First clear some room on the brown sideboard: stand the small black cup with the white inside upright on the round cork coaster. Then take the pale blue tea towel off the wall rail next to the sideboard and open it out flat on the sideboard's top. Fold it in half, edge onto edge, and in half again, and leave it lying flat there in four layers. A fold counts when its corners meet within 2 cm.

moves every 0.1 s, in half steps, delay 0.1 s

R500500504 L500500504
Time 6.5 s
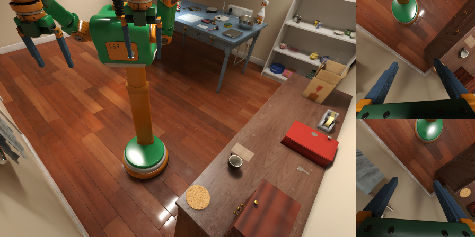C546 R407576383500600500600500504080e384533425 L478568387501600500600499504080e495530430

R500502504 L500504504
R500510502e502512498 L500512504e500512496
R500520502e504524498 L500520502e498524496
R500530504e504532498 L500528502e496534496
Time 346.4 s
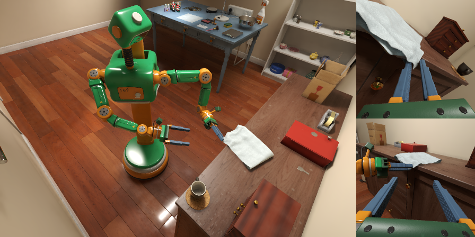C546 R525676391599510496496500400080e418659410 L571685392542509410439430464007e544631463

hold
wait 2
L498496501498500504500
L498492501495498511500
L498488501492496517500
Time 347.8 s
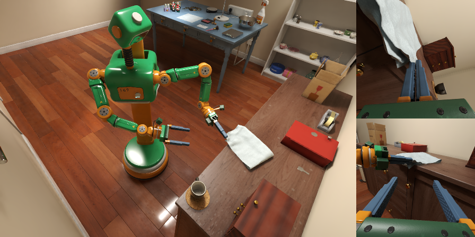C546 R525676391599510496496500400080e418659410 L574677392545511411482404479002e543624466

L512484507488494532500
L512486507488494525500
L513490508491494518500
L514496510496496512500
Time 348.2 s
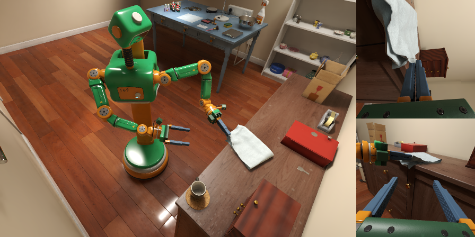C546 R525676391599510496496500400080e418659410 L577674394546513412504401487002e541621468

L513498513497498507500
L508498512
L504500507498500501500
hold
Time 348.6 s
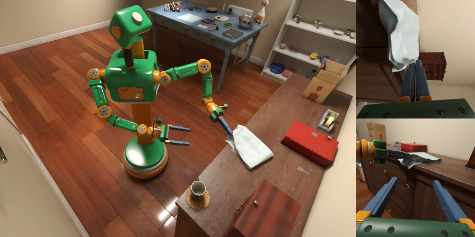C546 R525676391599510496496500400080e418659410 L579674395546514412509401489002e541620468

hold
hold
L494500502
L491502501
L487506499
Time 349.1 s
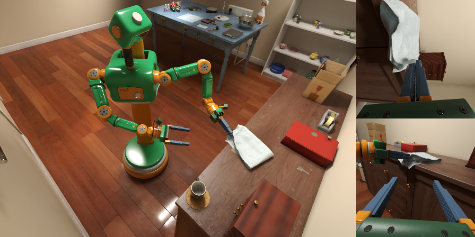C546 R525676391599510496496500400080e418659410 L579675396546514412509401490002e541620468

L482510495
L479512494499502498500
L478512496
L481514496497500499500
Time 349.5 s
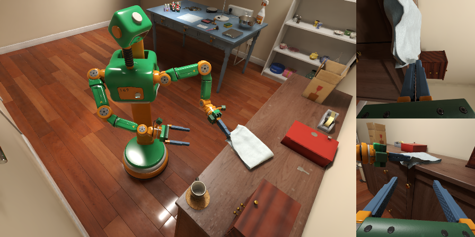C546 R525676391599510496496500400080e418659410 L576677395546513412509401490002e542622467

L482514495
L483512497
L486510497499500498500
L489508498
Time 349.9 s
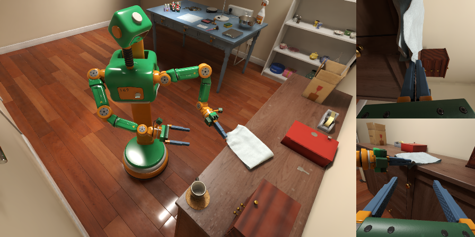C546 R525676391599510496496500400080e418659410 L573680393546512412508401491002e543625466

L493506500
L496502501498502501500
hold
hold
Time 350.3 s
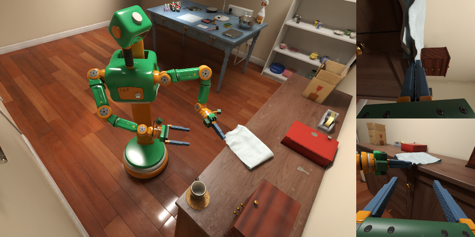C546 R525676391599510496496500400080e418659410 L571681393546511412508401492002e543627465

L498498501500500500510
L498498501500500500506
L498500501500500500507
L498502501
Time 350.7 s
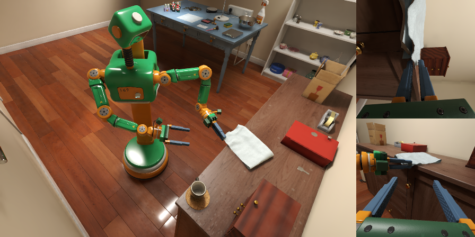C546 R525676391599510496496500400080e418659410 L571681393545511412508401492011e543627465

L497502502500500500509
L497502502
L498502504
L496500505
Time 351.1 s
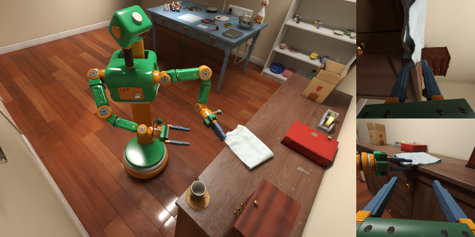C546 R525676391599510496496500400080e418659410 L571682393545511412508401492025e543628465

L496500508
L493500514
L489500519
L487500523499498498500
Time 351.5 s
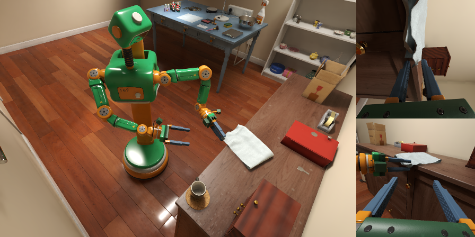C546 R525676391599510496496500400080e418659410 L570683394545511412508401492025e543628465

L487500528
L495498532499496498500
L504496536501490497500
L517496544501484497500
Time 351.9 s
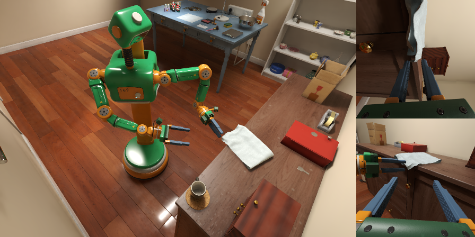C546 R525676391599510496496500400080e418659410 L569683400547510412508401492025e543627465

L528494549499480496500
L534490547499482496500
L536490543501484497503
L534490537
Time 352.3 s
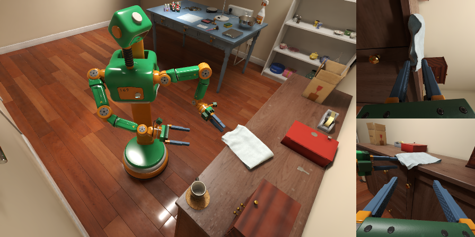C546 R525676391599510496496500400080e418659410 L574682410558509419506400493025e543625466

L534490530
L533490524502500499500
L532488519502504499500
L529488519
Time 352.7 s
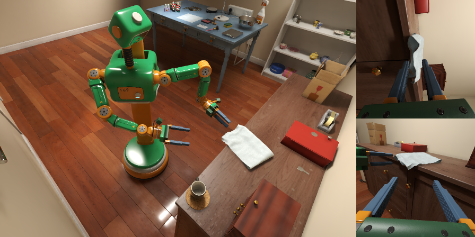C546 R525676391599510496496500400080e418659410 L582680417561510421506400492028e542623467

L527492518500502500500
L518494512501502502500
L510496508
L503496505500500500500
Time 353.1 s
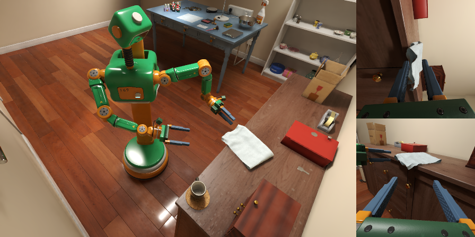C546 R525676391599510496496500400080e418659410 L588678420558511419506401491028e542622467

hold
hold
hold
L500500500499500498500
L502498499496502498500
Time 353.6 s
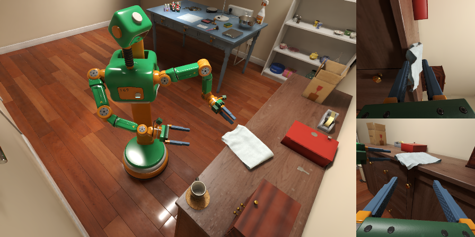C546 R525676391599510496496500400080e418659410 L589678421558511419506401491028e542621467

L503498498496504498500
L507498496495504496500
L510496493494506494500
L511496491492508496500
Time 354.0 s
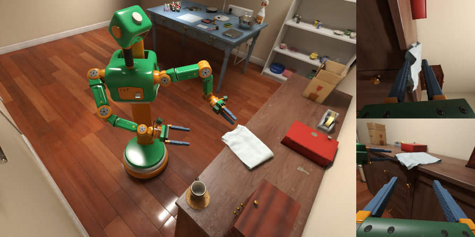C546 R525676391599510496496500400080e418659410 L590678420556507417504400494028e542624467

L509498492492506496500
L508498494495504496500
L505496497496504498500
L502496499
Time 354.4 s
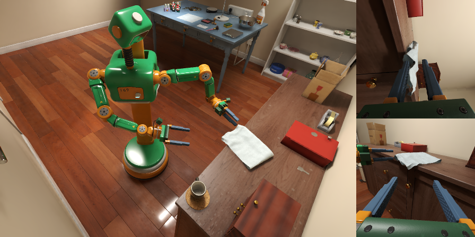C546 R525676391599510496496500400080e418659410 L593677417552501414500400499028e543629466

L500498500499500498500
hold
hold
hold
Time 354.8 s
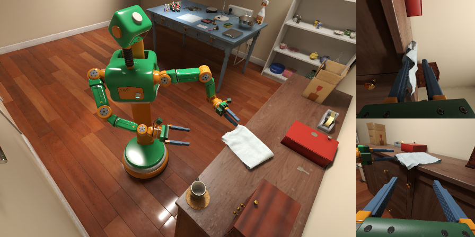C546 R525676391599510496496500400080e418659410 L593677417551500414500400500028e544630465

L497498499
L498498497
L501498494
L500498493
L502498492
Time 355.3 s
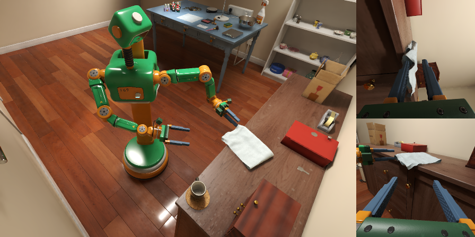C546 R525676391599510496496500400080e418659410 L594677416551500414500400500028e544630465

L503496491
L502496492
L503498493
L504498492
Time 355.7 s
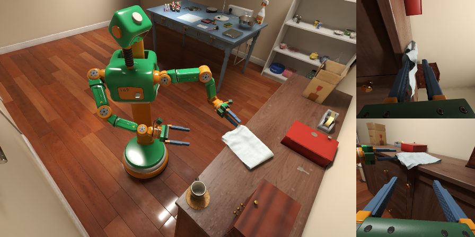C546 R525676391599510496496500400080e418659410 L595677414551500414500400500028e544630465

L504496492
L501496494
L499498496
hold
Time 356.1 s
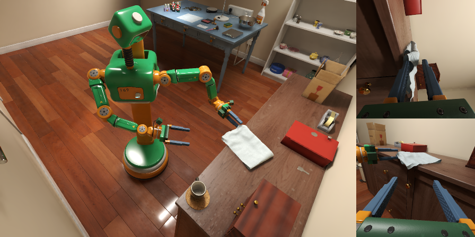C546 R525676391599510496496500400080e418659410 L596676412551500414500400500028e544630465

L498498501
hold
hold
L494500506
L492500510
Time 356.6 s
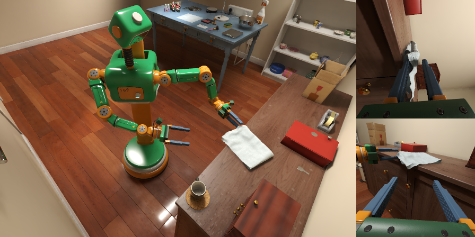C546 R525676391599510496496500400080e418659410 L596676412551500414500400500028e544630465

L488500515
L488502518
L488502518
L488502515
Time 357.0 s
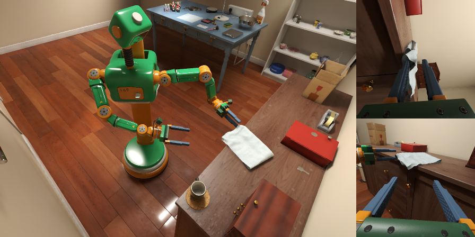C546 R525676391599510496496500400080e418659410 L594677415551500414500400500028e544630465

L489504509
L491504504
hold
L497502502
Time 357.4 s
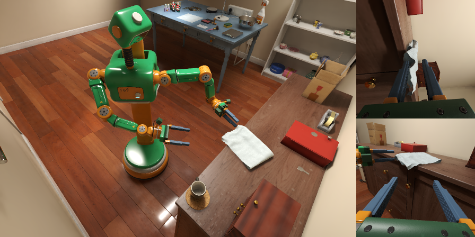C546 R525676391599510496496500400080e418659410 L592678416551500414500400500028e544630465

hold
hold
L497498499
hold
L498498501
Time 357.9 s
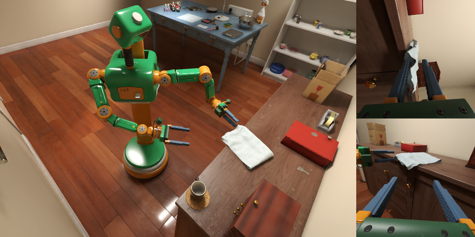C546 R525676391599510496496500400080e418659410 L592678416551500414500400500028e544630465

L500498500
L501498497501500502500
L501496494
L503496493
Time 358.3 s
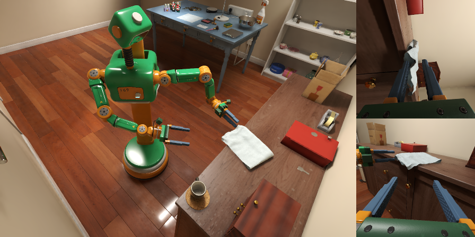C546 R525676391599510496496500400080e418659410 L593678416551500414500400500028e544630465

L504498492
L504498492
L503498493
L503498493
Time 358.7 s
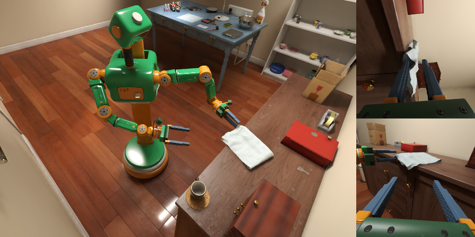C546 R525676391599510496496500400080e418659410 L594678414551501414500400500028e544630465

L503498493
L503498493
L503498493
hold
